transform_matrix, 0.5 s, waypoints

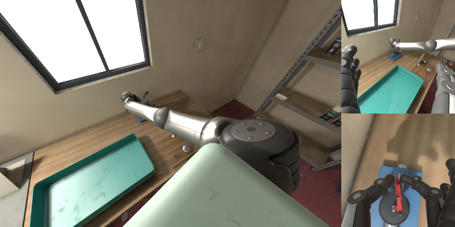R 716 -383 82, 1 -69 -73, -100 -8 6, 8, tips 0 -15 144, 23 82 143, 0 11 145, -23 82 143. L 396 289 498, 47 -87 -16, -87 -48 5, 126, tips 0 76 145, 23 -74 147, 0 -74 147, -23 -74 147. Base. Head -42 47. Camera 114 -51 710, 50 -46 -73, -67 -74 0
right matrix: 0.098 -0.995 0.013 0.716 -0.724 -0.080 -0.685 -0.383 0.683 0.057 -0.728 0.082; gripper: 0.008; thumb: 0.000 -0.015 0.144; index: 0.023 0.082 0.143; middle: 0.000 0.011 0.145; ring: -0.023 0.082 0.143
left matrix: 0.126 -0.873 0.471 0.396 -0.118 -0.484 -0.867 0.289 0.985 0.053 -0.164 0.498; gripper: 0.126; thumb: 0.000 0.076 0.145; index: 0.023 -0.074 0.147; middle: 0.000 -0.074 0.147; ring: -0.023 -0.074 0.147
base: 0.000 0.000 0.000
head: -0.731 0.822

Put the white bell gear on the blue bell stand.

right matrix: 0.108 -0.993 0.053 0.711 -0.737 -0.116 -0.666 -0.379 0.667 0.033 -0.744 0.111; gripper: 0.016; thumb: 0.000 -0.018 0.144; index: 0.023 0.101 0.131; middle: 0.000 0.015 0.146; ring: -0.023 0.102 0.130
left matrix: 0.125 -0.873 0.471 0.397 -0.119 -0.484 -0.867 0.289 0.985 0.052 -0.164 0.498
head: -0.730 0.823
